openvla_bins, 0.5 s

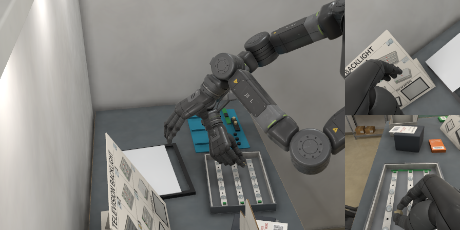R 217 148 1804, 66 71 25, -22 50 -84, 0, tips 15 35 124, 16 56 126, 7 45 67, -10 41 60, -22 41 54. L 49 51 1581, 5 89 46, 99 -9 5, 96, tips 15 12 123, 21 -106 124, 4 -106 125, -13 -107 122, -28 -104 102. Base. Camera 1827, -5 -89 -46

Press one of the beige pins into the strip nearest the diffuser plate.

132 89 181 159 137 220 0 128 128 128 128 128 128 128 128 128 128 128 128 128 128 128 128 127 129 128 128 128 255 128 128 128 128 128 128 128 128 128 128 128 128 128 128 128 128 128 128
